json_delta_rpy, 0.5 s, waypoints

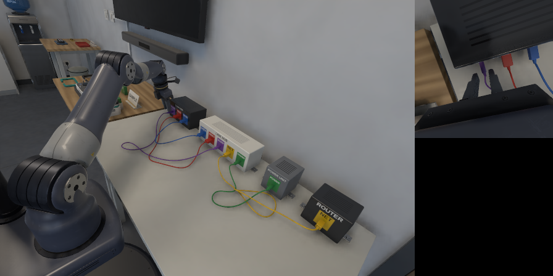R 611 418 70, 25 0 -97, -1 -100 0, 24. Base. Camera 95 -448 550, 58 60 -55, 76 -65 10

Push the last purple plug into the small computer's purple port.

{"arm": {"position": {"x": -85.7, "y": 1.4, "z": 76.2}, "rotation": {"roll": 0.0, "pitch": -0.1, "yaw": 0.0}, "grip": 0.64}}
